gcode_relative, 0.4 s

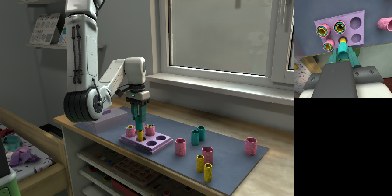R 521 -22 137, 0 0 -100, 0 -100 0, 34. Base. Camera -179 -735 549, 69 65 -31, 67 -74 -5

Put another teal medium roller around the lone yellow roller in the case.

G91 G1 X0.0 Y0.1 Z-12.3 A0.0 B0.0 C0.0 S29.4
